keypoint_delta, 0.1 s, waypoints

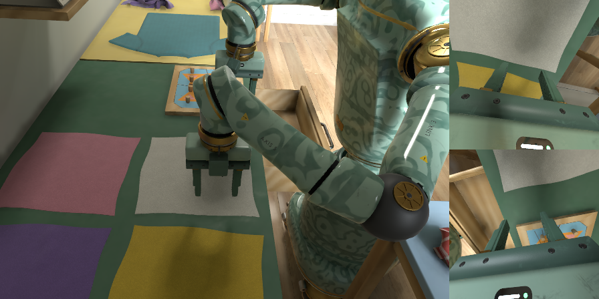R 52 451 727, 0 100 0, -100 0 -2, 60. L 9 482 447, 1 100 -1, 100 -1 3, 60. Base. Camera 1307, 3 65 76, 100 -5 0

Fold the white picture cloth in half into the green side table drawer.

R469514468501500497501500498 L485510507500499500500499501 B500500500
